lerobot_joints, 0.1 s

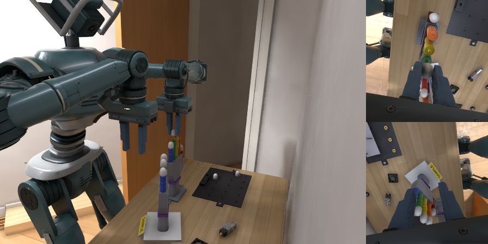R joints 94 50 -76 123 -78 103 -16, 360 -179 301, 0 0 -100, -100 -1 0, 35. L joints 88 32 -78 121 93 -100 -1, 352 84 254, 0 0 -100, 100 1 0, 17. Torso joints 441. Base. Camera 721 -747 596, -36 88 -32, 92 38 3
{"right_j1.pos": 94.1, "right_j2.pos": 50.0, "right_j3.pos": -75.6, "right_j4.pos": 122.7, "right_j5.pos": -78.0, "right_j6.pos": 103.3, "right_j7.pos": -16.0, "right_grip.pos": 32, "left_j1.pos": 87.5, "left_j2.pos": 32.5, "left_j3.pos": -78.2, "left_j4.pos": 120.6, "left_j5.pos": 93.4, "left_j6.pos": -100.0, "left_j7.pos": -1.3, "left_grip.pos": 15, "t1.pos": 441.1, "forward.pos": 0.0, "left.pos": 0.0, "turn_left.pos": 0.0}

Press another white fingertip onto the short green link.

{"right_j1.pos": 94.1, "right_j2.pos": 49.9, "right_j3.pos": -75.6, "right_j4.pos": 122.7, "right_j5.pos": -78.0, "right_j6.pos": 103.3, "right_j7.pos": -16.0, "right_grip.pos": 32, "left_j1.pos": 87.5, "left_j2.pos": 32.4, "left_j3.pos": -78.3, "left_j4.pos": 120.6, "left_j5.pos": 93.3, "left_j6.pos": -100.1, "left_j7.pos": -1.1, "left_grip.pos": 0, "t1.pos": 441.1, "forward.pos": -0.2, "left.pos": 0.0, "turn_left.pos": 0.0}
